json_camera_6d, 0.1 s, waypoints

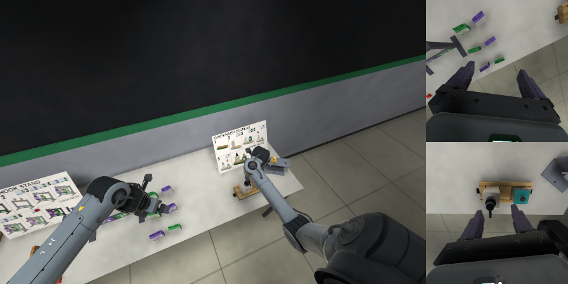R 222 190 877, 1 62 78, 84 -42 33, 60. L -242 274 655, 7 48 88, 96 20 -19, 94. Base. Camera 1027, 0 -63 -78
{"right": {"position": [0.222, 0.190, 0.877], "rotation": [-0.538, -0.656, 0.529, 0.843, -0.423, 0.331], "gripper": 0.060}, "left": {"position": [-0.242, 0.274, 0.655], "rotation": [0.266, -0.855, 0.445, 0.961, 0.200, -0.191], "gripper": 0.094}, "base": [0.000, 0.000, 0.000]}

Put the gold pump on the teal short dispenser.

{"right": {"position": [0.242, 0.168, 0.882], "rotation": [-0.798, -0.470, 0.378, 0.603, -0.622, 0.499], "gripper": 0.060}, "left": {"position": [-0.243, 0.273, 0.655], "rotation": [0.266, -0.855, 0.445, 0.961, 0.200, -0.191], "gripper": 0.094}, "base": [0.000, 0.000, 0.000]}
